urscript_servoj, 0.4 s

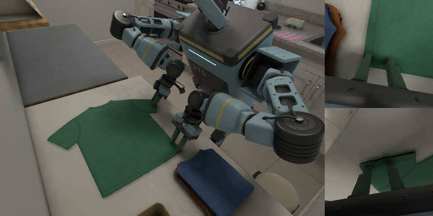R joints 133 13 -115 137 -108 89 -23, 343 -96 17, 36 -22 -91, 53 85 0, 31. L joints 128 47 -114 140 -127 77 -81, 419 180 17, 42 0 -91, -1 -100 0, 30. Torso joints 363. Base. Camera 774 536 626, -47 -60 -65, -82 57 6
servoj([2.3176, 0.2236, -2.0053, 2.3905, -1.8819, 1.5519, -0.3951]) # right
rq_move(184) # right
servoj([2.2281, 0.8161, -1.9878, 2.4378, -2.2079, 1.3443, -1.4060]) # left
rq_move(185) # left
set_torso([0.363])
set_base([0.000, 0.000, 0.0000])

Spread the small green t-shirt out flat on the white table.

servoj([2.3134, 0.2242, -2.0111, 2.3854, -1.8848, 1.5484, -0.4002]) # right
rq_move(197) # right
servoj([2.2170, 0.7908, -1.9827, 2.4274, -2.2086, 1.3496, -1.3900]) # left
rq_move(196) # left
